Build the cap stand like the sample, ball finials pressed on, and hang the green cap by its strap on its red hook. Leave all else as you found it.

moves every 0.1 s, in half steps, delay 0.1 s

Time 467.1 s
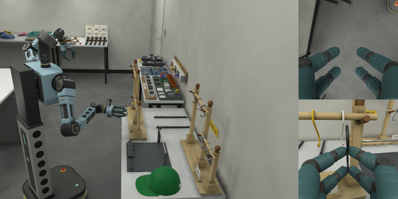C524 R465715668599510491491495400000t519491630i519507631m481508631r481492631e386715601 L344650776530594517419534453025t518521631i519479631m481479631r481520631e262636776

R483406610503486501500e535526607
R488400606503486501500e539518613
R493396602503488503500e542510621
R498392598503488503500
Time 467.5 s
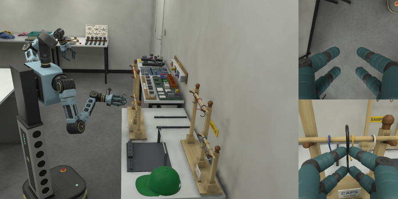C524 R462701686599512498498496400000t519491630i519507631m481508631r481492631e391720618 L344650776530594517419534453025t518521631i519479631m481479631r481520631e262636776

R501390595501488504500
R503388590501486504500
R505386587503486503500
R510390579503488503500
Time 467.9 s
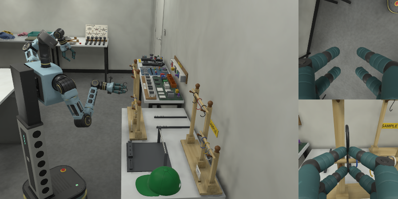C524 R462683703599515504504497400000t519491630i519507631m481508631r481492631e397719639 L344650776530594517419534453025t518521631i519479631m481479631r481520631e262636776

R523414562503490503500
R535444541e533464554
R532472521e525478523
hold
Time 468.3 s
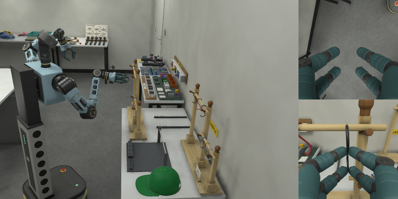C524 R466668715598517510510499401000t519491630i519507631m481508631r481492631e403713656 L344650777530594517419535453025t518521631i519479631m481479631r481520631e262636776

hold
hold
hold
hold
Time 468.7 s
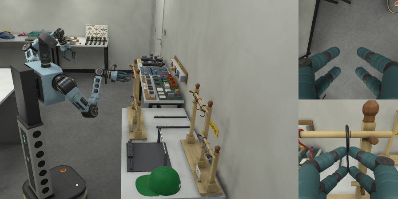C524 R468667716598517510511499401000t519491630i519507631m481508631r481492631e405711657 L344650776530594517419535453025t518521631i519479631m481479631r481520631e262636776

R501500496
hold
R502500493
R502500493
hold
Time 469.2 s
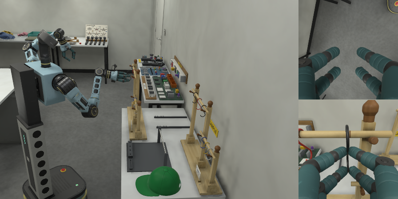C524 R468667715598517510511499401000t519491630i519507631m481508631r481492631e405711657 L344650776530594517419534453025t518521631i519479631m481479631r481520631e262636776

hold
hold
R514500497502504499500
R528500497503508501500t500504499m500491496r500508497
R541502496503510501500
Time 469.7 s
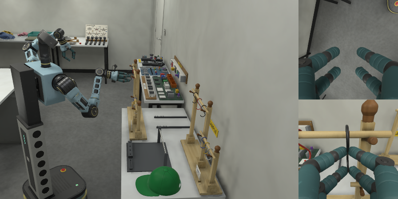C524 R470667715598517509510499400000t519491630i519507631m481508631r481492631e405712656 L344650776530594517419535453025t518521631i519479631m481479631r481520631e262636776

R544506498503508501500
R538510500502506499500
R531516498
R523520499
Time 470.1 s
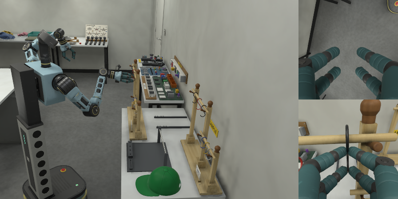C524 R476668715598517505505500400000t519491631i519507631m481507631r481492631e407710658 L344650776530594517419534453025t518521631i519479631m481479631r481520631e262636776

R516520499
R510514499
hold
hold
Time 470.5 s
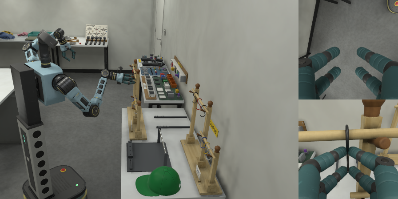C524 R479671716598517505505500400000t519491631i519507631m481507631r481492631e407710657 L344650776530594517419535453025t518521631i519479631m481479631r481520631e262636776

R499500496
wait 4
R499498498
hold
hold
Rt500502499i500497499m500496498r500504498
R497498497t500501500i500501500m500501500r500501500
Rt500498500i500502500m500502500r500498500
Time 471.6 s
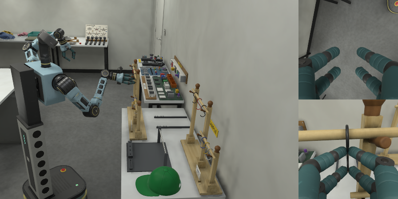C524 R479672716598517505505500400000t519491631i519508631m481508631r481491631e407710657 L344650776530594517419534453025t518521631i519479631m481479631r481520631e262636776

R492500496t500495500i500504500m500504500r500496500
R475500494t500489500i500511500m500511500r500488500
R456504490503500501500
R442512478506506504500t500494500r500492500
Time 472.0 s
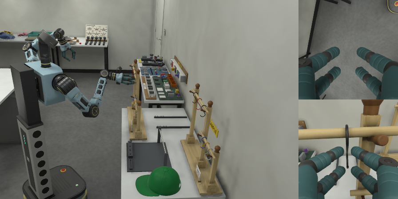C524 R477672715598517505505501400014t519484631i519514631m481514631r481485631e406711656 L344650776530594517419534453025t518521631i519479631m481479631r481520631e262636776

R437522465512512511500e468520494
R444530449519520517500
R457538437524526521500
R471540423527530524500
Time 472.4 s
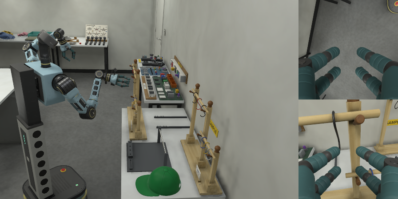C524 R467675710597523500498508400023t519480631i519520631m481520631r481480631e401714655 L344650776530594517419534453025t518521631i519479631m481479631r481520631e262636776

R481538414528532526500
R490530404531532528500e451512506
R500524394530534526500e451510511
R512518382530534526500
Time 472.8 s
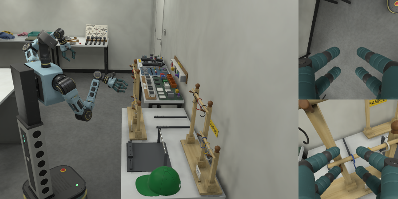C524 R464681696592538489480522405024t519480631i519520631m481520631r481479631e394717654 L344650776530594517419534453025t518521631i519479631m481479631r481520631e262636776

R521512372529534524500
R534504366529532524500r500501500e494494519
R543500360529530522500e502486531
R549498360528528520500
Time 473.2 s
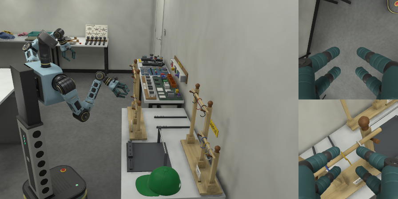C524 R467683676583552481459534415024t519480631i519520631m481520631r481480631e389718656 L344650776530594517419535453025t518521631i519479631m481479631r481520631e262636776

R554500361527526518500
R556502362527524516500
R559506363527524516500e561464530
R559512363529522516500e563450542
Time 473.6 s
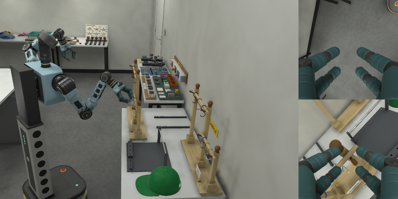C524 R476684653574564479444541428024t519480631i519520631m481520631r481480631e394714661 L344650776530594517419535453025t518521631i519479631m481479631r481520631e262636776

R557520366531522517500e569442542
R556528367531524517500e577432539
R554538369534524518500e583420533
R549550373536524519500e586410528
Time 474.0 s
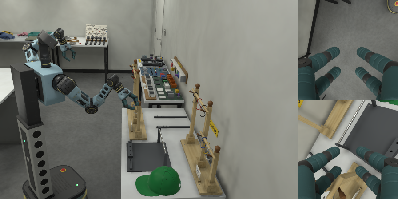C524 R485687632565574483432546443024t519480631i519520631m481520631r481480631e406706667 L344650776530594517419535453025t518521631i519479631m481479631r481520631e262636776

R542562378536524519500e587402514
R536574384537522521500e586404498
R531582392539522520500e582424468
R526586398539522520500e575444442
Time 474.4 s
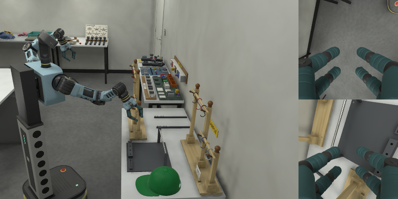C524 R492698612554584492420548463024t519480631i519520631m481520631r481480631e420690669 L344650776530594517419535453025t518521631i519479631m481479631r481520631e262636776

R524584403537522521500e571448429
R518572418531520517500e559454431
R514556436525516512500
R508534461515510507500
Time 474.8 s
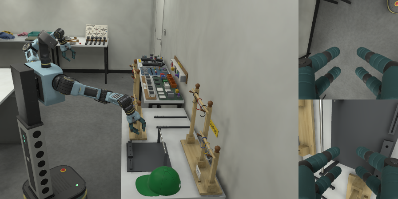C524 R496711597544590504412544482024t519480631i519520631m481520631r481480631e432681659 L344650776530594517419535453025t518521631i519479631m481479631r481520631e262636776

hold
hold
hold
hold
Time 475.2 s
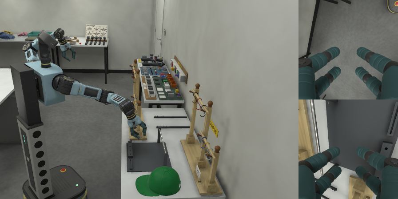C524 R497714594542591507410542487024t519480631i519520631m481520631r481480631e435679654 L344650776530594517419534453025t518521631i519479631m481479631r481520631e262636776

hold
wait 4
B501497500
R497500499 B504490498
B508480496
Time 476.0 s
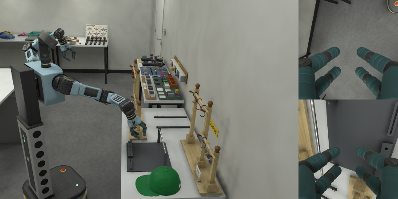C524 R497714594542590507411543487024t519480631i519520631m481520631r481480631e436679654 L344650776530594517419535453025t518521631i519479631m481479631r481520631e262636776

B512469495
B515459493
B518450491
R501502496 B520444490
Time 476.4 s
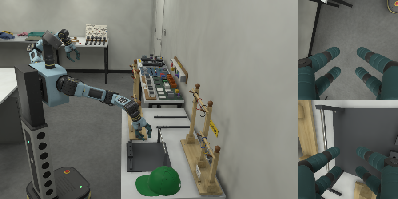C524 R507714586542590506410543488024t519480631i519520631m481520631r481480631e447679646 L357650770530594517418535454025t518521631i519479631m481479631r481520631e276635771

B522440490
B523438489
B523437489
B522438490
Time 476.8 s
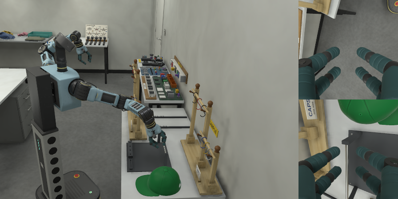C524 R529714567542590505410543491024t519480631i519520631m481520631r481480631e470679630 L385650756531594516417534456025t518521631i519479631m481479631r481520631e302636760

B521442490
B520447491
B517455492
B513463494
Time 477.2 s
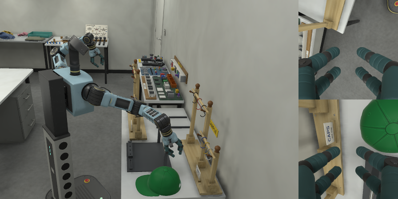C524 R550715548542591504410542494024t519480631i519520631m481520631r481480631e493679613 L412650741531594515415534459025t518521631i519479631m481479631r481520631e329636748

B510473495
B506484497
hold
hold
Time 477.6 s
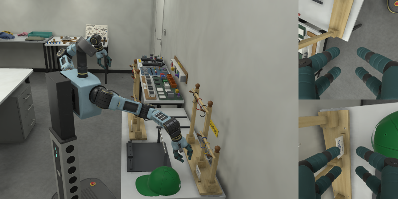C524 R560715539542591504410542495024t519480631i519520631m481520631r481480631e504679605 L425650734531594515415534460025t518521631i519479631m481479631r481520631e342636742

R497508503498500507500 B500500500
R507528502499500515500
R517554500499500528500
R522570501498498537500
